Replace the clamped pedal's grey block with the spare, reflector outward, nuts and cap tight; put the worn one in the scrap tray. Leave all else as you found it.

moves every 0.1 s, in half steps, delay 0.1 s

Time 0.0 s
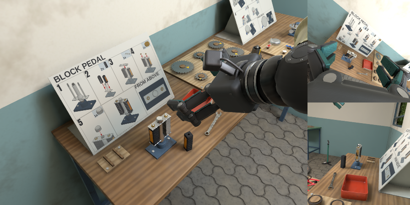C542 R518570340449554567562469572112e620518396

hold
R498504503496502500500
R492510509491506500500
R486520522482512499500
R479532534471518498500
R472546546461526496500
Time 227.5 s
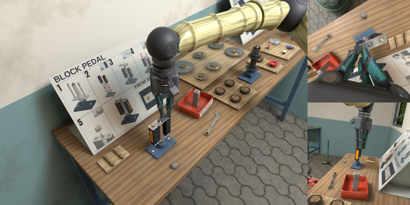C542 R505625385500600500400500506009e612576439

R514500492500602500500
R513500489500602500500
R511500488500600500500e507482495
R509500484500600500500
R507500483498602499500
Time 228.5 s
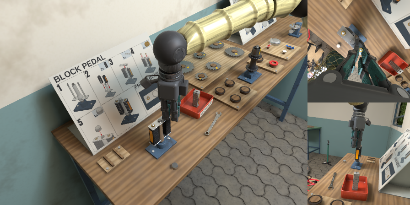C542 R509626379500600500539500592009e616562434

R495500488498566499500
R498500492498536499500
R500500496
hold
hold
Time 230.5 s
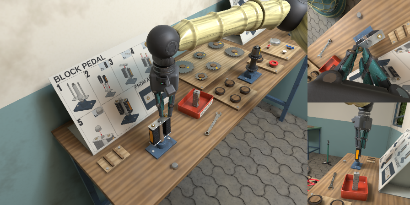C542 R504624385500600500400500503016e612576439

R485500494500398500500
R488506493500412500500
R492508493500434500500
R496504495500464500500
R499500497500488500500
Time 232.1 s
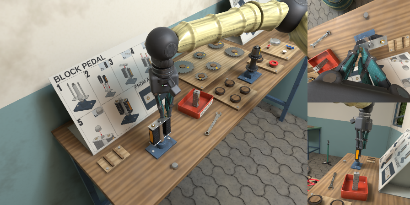C542 R504626385500600500400500497010e612576439

R514500492500602500500e511482497
R513500489500602500500
R511500485500600500500
R509500484500602500500
R505500482500602500500
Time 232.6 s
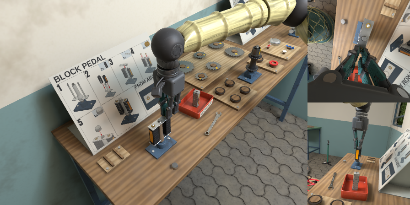C542 R508626384500600500432500573009e615571438

R504500481499604502500
R499502481499604502500e500476488
R496502482498604499500e496478486
R494502483498602499500e494474483
R493502484499588502500
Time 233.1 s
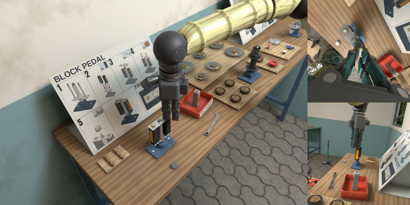C542 R509626379500600501530499595009e615563434

R494502490499566502500
R497502494499536502500
hold
R499502497498502499500
hold
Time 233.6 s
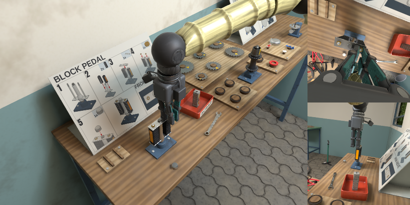C542 R508626377499600500572500569009e615558431

hold
R502498501500474500510
R504494505500446500507
R506494510500420500500
R507494513498404499500
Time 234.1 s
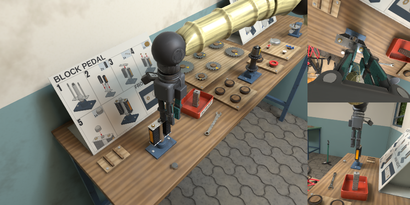C542 R508625378500600500558500581019e615560432

R504498514498396499500e502538522
R500500516500396500500e500538521
R497500517500396500500e498532515
R495498513500398500500e496528511
R491500511500398500500
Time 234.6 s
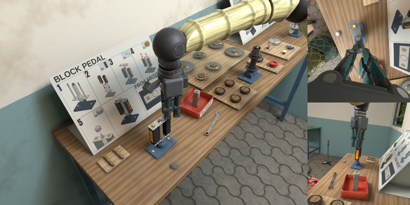C542 R509625382500600500469500595017e616568437

R490500510500398500500
R488500509500400500500
R485498506500400500500
R485500503500396500500e482526504
R484500500500396500500
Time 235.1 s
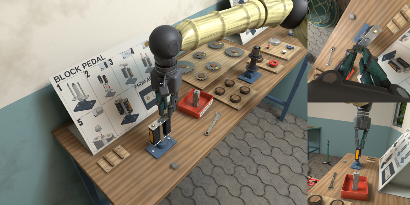C542 R506624385500600500405500531017e613574439

R485502498500396500500
R485502494500398500500
R489506491500412500500
R491506492500434500500
R496504495500464500500
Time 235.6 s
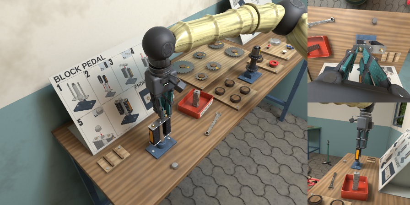C542 R502625384500600500418500443017e609579439

hold
hold
R500500500500500500500
hold
hold
hold
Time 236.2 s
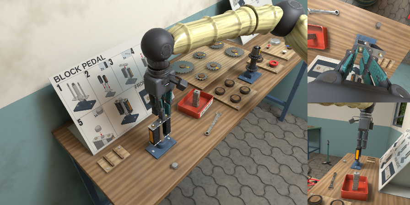C542 R501625384500600500428500431016e608580439

R502500501500526500491
R507500504500554500500e508498502
R511500504502578501500e514494503
R514500503502594501500
R516500500500602500500
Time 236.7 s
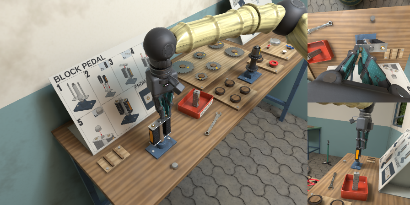C542 R503626385500600500405500468010e610579439

R515500497500606500496
R515500494500604500500
R514500492500602500500e513484498
R513500489498602499500
R510502487498602499500
